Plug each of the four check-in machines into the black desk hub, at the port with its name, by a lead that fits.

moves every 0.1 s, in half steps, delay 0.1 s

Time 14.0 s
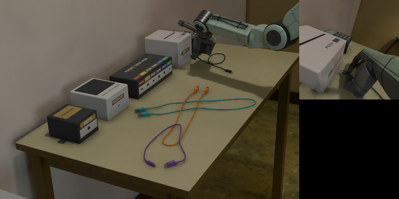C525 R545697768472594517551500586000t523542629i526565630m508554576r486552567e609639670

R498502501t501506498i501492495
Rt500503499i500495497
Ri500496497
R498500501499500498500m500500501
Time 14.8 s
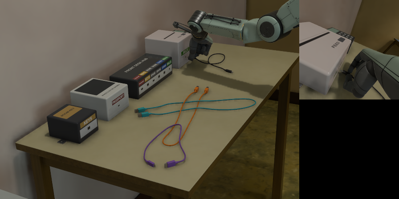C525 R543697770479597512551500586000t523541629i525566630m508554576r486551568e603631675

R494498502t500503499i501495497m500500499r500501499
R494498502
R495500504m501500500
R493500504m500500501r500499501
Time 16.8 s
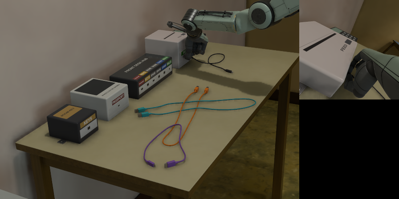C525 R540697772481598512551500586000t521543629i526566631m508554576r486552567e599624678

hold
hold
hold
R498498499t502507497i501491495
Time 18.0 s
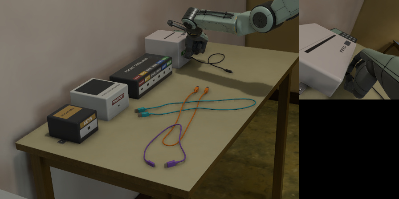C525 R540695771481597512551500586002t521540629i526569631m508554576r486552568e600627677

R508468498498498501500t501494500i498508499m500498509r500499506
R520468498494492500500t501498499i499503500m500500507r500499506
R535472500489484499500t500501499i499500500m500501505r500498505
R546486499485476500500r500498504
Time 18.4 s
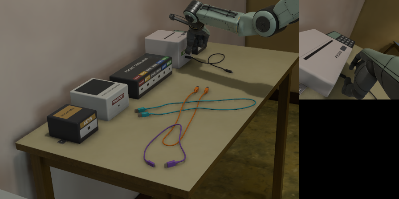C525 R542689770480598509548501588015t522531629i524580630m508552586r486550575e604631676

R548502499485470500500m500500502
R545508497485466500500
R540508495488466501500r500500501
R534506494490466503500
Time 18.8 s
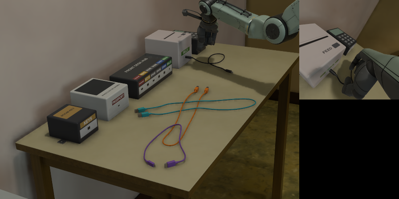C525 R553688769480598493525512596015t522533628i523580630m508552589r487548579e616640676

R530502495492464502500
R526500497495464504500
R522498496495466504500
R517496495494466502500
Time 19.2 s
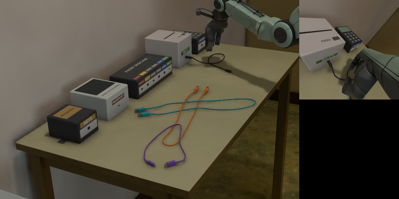C525 R559688767481597483498517598014t522533628i523580630m508552589r487548580e623643677

R511494495494464502500
R509494495495464504500
R507496496497464503500
R509496495497466503500
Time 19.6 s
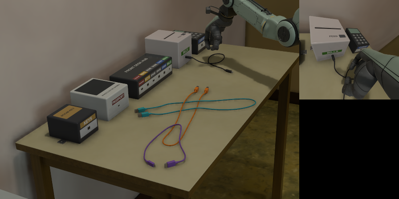C525 R562687766485596475474520594014t522533628i523580630m508552589r487548580e625642679

R508496493495466506500
R510498493495464506500
R512502492498464507500
R514504492498466509500
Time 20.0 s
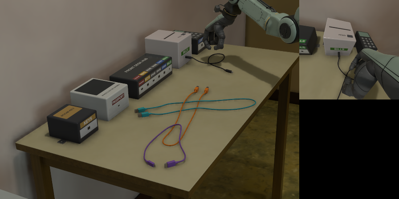C525 R564687764491595469445521581014t522533628i523580630m508552589r487548580e629640684

R516504489498466509500
R517506487498466509500
R518508484498466509500
R518508484498466509500
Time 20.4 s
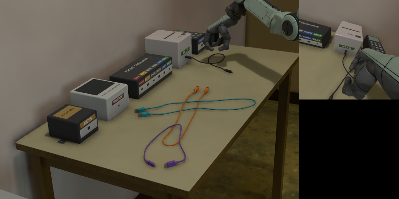C525 R568688762493594467427518566014t522533628i523580630m508552589r487548580e631639686

R516506483498466509500
R515506481498466509500
R517506479500464508500
R514504477500464508500
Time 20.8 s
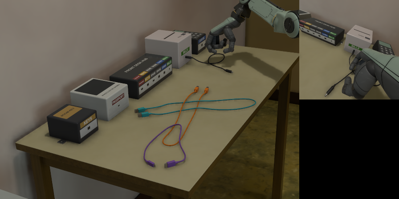C525 R572690757496593465409512541014t522533628i523580630m508552589r487548580e634637689

R512504478498466507500
R513508480498466509500
R512512478500466508500
R510520478500468508500
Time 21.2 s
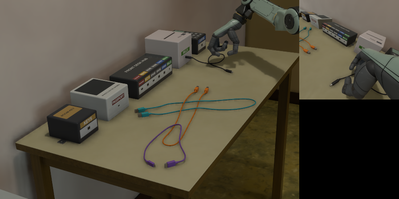C525 R574691753499593464402506518014t522533628i523580630m508552589r487548580e634635692

R508526479498470509500
R506530486500480506500
R504530493501490502500
hold
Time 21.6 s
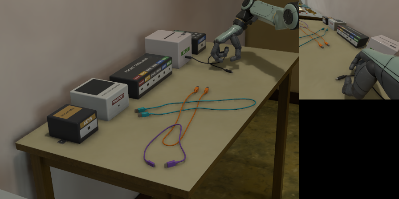C525 R576696749501593465400500497014t522533628i523580630m508552589r487548580e634631695

R499504498500500500500
hold
hold
R503506480
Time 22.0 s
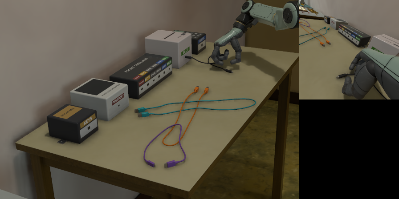C525 R577699748502593465400500495014t522533628i523580630m508552589r487548580e634631695

R505512465498502501500
R502524472
R501528489
R500524500
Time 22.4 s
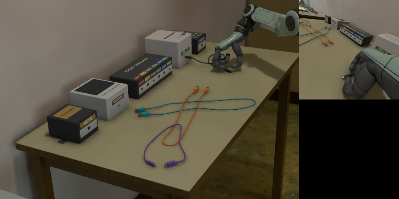C525 R577702743501593464400500496014t522533628i523580630m508552589r487548580e635637690

R501514502
R500506500
hold
hold
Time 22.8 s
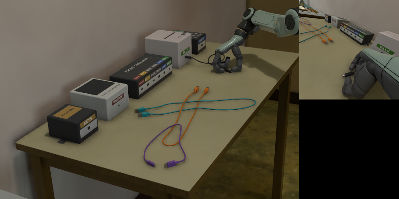C525 R577705743501593464400500496014t522533628i523580630m508552589r487548580e635636691

R500502500t500503500i500497500
R500504500t500505500i500495500
R500504500
Ri501495500
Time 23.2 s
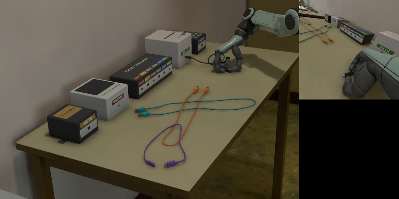C525 R577705743501593464400500496009t523536628i523576630m508552589r487548580e635636691

Ri501495500
Ri501495500
Rt499502500i500495500
Rt499503500i500495500
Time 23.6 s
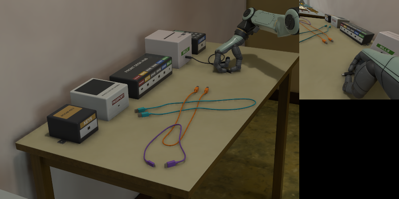C525 R577705743501593464400500496004t523538628i524570631m508552589r487548580e635636691

Ri500495500
Rt500504501i501495500
Rt500501500i500499499
Rt501503499i501497498m500500498r500500498
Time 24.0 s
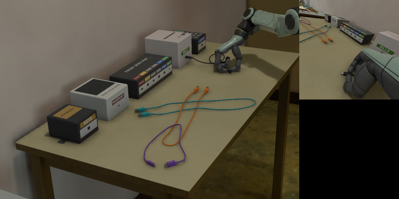C525 R577705743501593464400500496000t523540629i525567631m508552589r487548580e635636691

Rt500506497i501494496m500499496r500500496
Rt500507497i501493496
Rt500509497i501492496m500500496r500500496
Rm500500496r500500497
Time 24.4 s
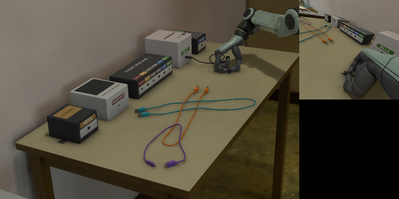C525 R577705743501593464400500496000t523541628i525565630m508552586r487548576e635636691

R499498498m500500496r500500497
R494476502501506498500m500500496r500501497
R485454504501512496500t500507497i501493497m500500496r500501497
R474452505500522494500t500506497i501494497m500500496r500501497
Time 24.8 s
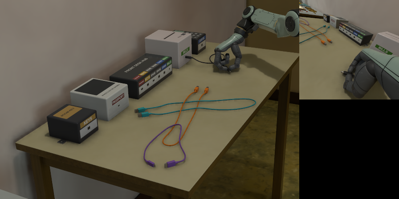C525 R575700744501593464400501501000t523541628i525565630m508552580r487549571e635638689

R469462507502532491500t500507497i501493497r500501497
R464474506502536491500t501508496m500501498
R464480504500536494500i502492496r500501498
R466486504500536494500t501510496i502491496m500502499r500502499
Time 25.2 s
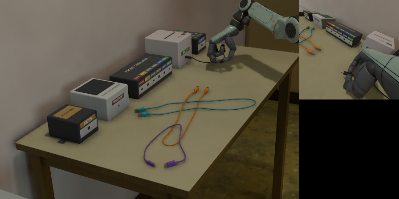C525 R568694745498594465404508527000t523541628i525565631m508553577r486550568e633642683

R465486502501536496500m500501499
R465486500501536496500
R466488497501536496500
R468488497499536496500
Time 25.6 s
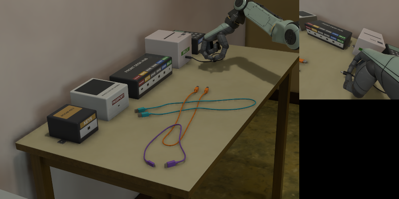C525 R560691746492594466416511552000t523542629i526565631m508554576r486552568e631646677

R469488494499536496500
R471490492500536494500
R471490492500536494500
R472490489501534496500
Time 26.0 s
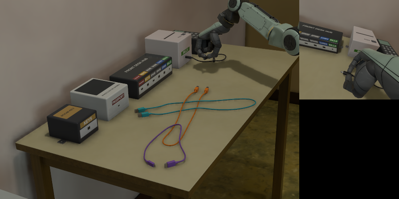C525 R553688745486594469434515574000t523542629i526565631m508554576r486552568e628649671

R472494491503534495500
R473494493503536495500
R471494494503536495500
R471496494505536496500
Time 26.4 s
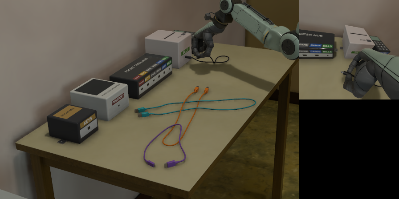C525 R547687743482595474454516587000t523542629i526565631m508554576r486552568e626650667

R469498492508536498500
R470500490508536500500
R470500490508536500500
R472502489507536502500
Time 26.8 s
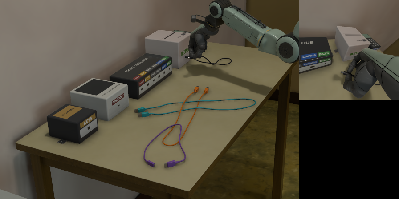C525 R540687742477596486484511598000t523542629i526565631m508554576r486552568e620651661

R473504485507536502500
R476508482505536503500
R479508479505536503500
R483510478505536503500
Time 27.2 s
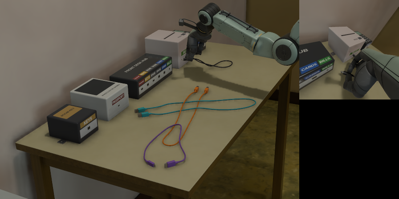C525 R534688739472596497512506599000t523542629i526565631m508554576r486552568e615651657

R483514478505536503500
R484516480505536503500
R484518480505534503500
R477522486507532504500
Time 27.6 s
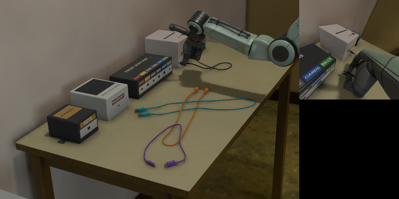C525 R530692735471595509538503592000t523542629i526565631m508554576r486552568e610649653

R469526494507530504500
R469524501505520503500t501508495i501493496
R474518505502508501500t501509495i501492496
R487510506
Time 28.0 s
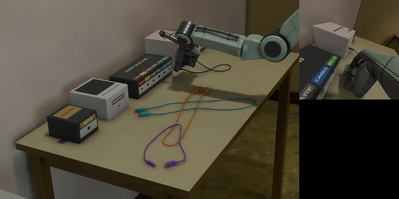C525 R524696735471594517552501586000t523541629i526565631m508554576r486552568e604645653

R498502501500500500500t500508496i500494497r500500499
Rt500507496
Rt500505497i500496498
Rr500500501
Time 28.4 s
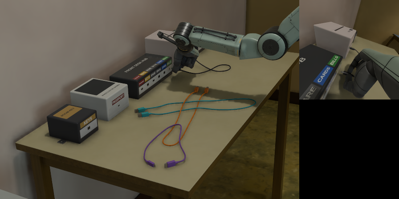C525 R523697735471594517552500585000t523541629i525565631m508554576r486552567e602644654

R499500502499504498500
R497502503496508495500m500500501
R492502502496512493500
R494502502495514491500
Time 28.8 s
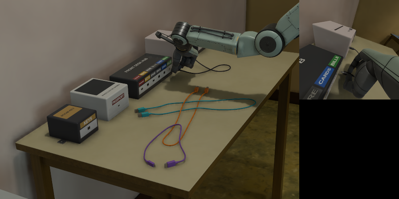C525 R523698736475595517557500582000t523541629i525565631m508554577r486552568e598639656

R494500502496512493500
R494498502r500499500
R494498502
R495498504
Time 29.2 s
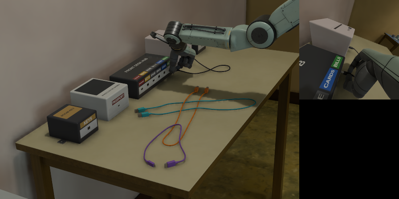C525 R522698736479596517561500579000t523541629i525565631m508554577r486551568e593634658

R495500504
R493500504
R493500504t501506497
Rt501507497i501494497m500500499
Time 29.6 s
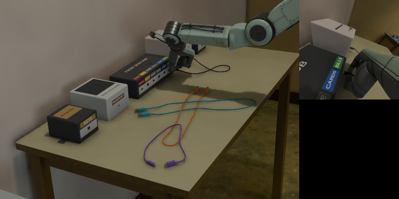C525 R521698737479596517561500579000t522541628i525566631m508554577r486551568e592632659

Ri501493497r500501500
Rt502508496i501492496
Rt503509496i502491496
R494498502t503513494i503488493
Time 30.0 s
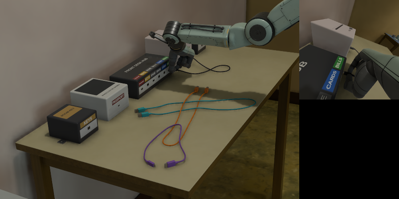C525 R521698737479596517561500579000t522542628i525566631m508554576r486552568e592632659

R490498503t503516492i503485491
R487498504t503517491
R485498504i499484490
R485498504r500500499
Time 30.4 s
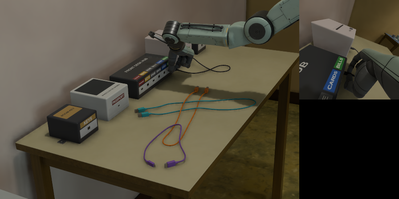C525 R520698737479596516561500579000t521542628i526565631m508554576r486552568e591631659

R485498506i502484491
R482498509
R480496510
R481496507t504516492i503483490
